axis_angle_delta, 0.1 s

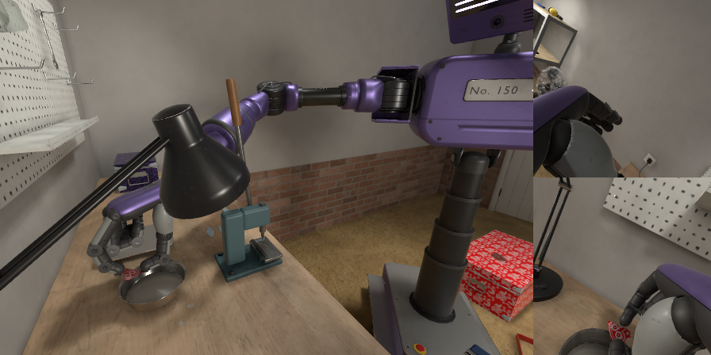R 872 -967 77, 37 -1 -93, 76 -57 31, 15, tips 29 53 196, 30 110 198, 11 78 110, -18 75 98, -39 73 89. L 726 3 659, 24 -90 -35, -97 -23 -8, 168, tips 26 19 216, 37 -182 218, 7 -183 219, -22 -184 213, -49 -181 180. Camera 1214 -529 459, -90 -29 -32, -30 95 -1

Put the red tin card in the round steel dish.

right position: 0.1 0.1 -0.4; rotation: 0.57 -0.73 -0.37 0.1; gripper: 0.0; thumb: 0.0 0.3 -0.1; index: 0.1 -0.3 -0.1; middle: 0.0 -0.1 0.5; ring: 0.0 -0.2 0.4; little: 0.1 -0.2 0.4
left position: 0.0 0.0 0.0; thumb: 0.0 0.0 0.0; index: 0.0 0.0 0.0; middle: 0.0 0.0 0.0; ring: 0.0 0.0 0.0; little: 0.0 0.0 0.0
